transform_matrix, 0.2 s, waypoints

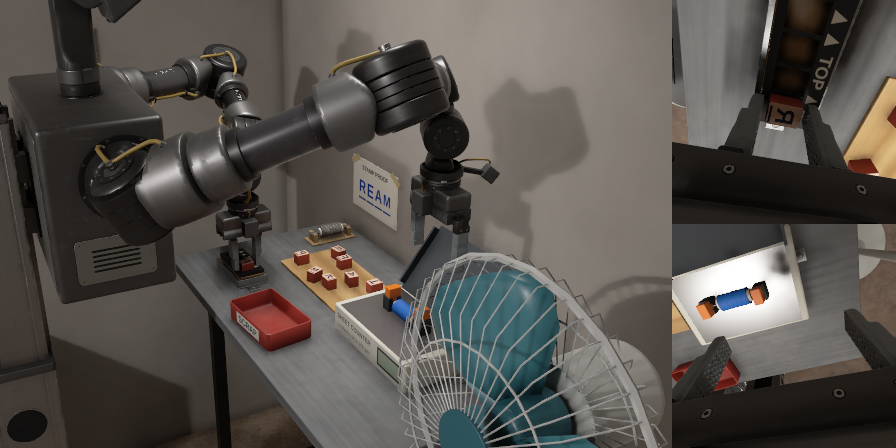R 550 -272 244, 0 0 -100, 0 -100 0, 110. L 378 204 48, 1 0 -100, 100 4 1, 39. Camera -128 -1255 816, 41 82 -40, 90 -44 0
right matrix: 1.000 0.000 0.000 0.550 0.000 -1.000 0.000 -0.272 0.000 0.000 -1.000 0.244; gripper: 0.110
left matrix: -0.041 0.999 0.005 0.378 0.999 0.041 0.003 0.204 0.003 0.005 -1.000 0.048; gripper: 0.039

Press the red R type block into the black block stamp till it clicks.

right matrix: 1.000 0.000 0.000 0.550 0.000 -1.000 0.000 -0.271 0.000 0.000 -1.000 0.244
left matrix: -0.041 0.999 0.005 0.378 0.999 0.041 0.001 0.204 0.001 0.005 -1.000 0.048; gripper: 0.044
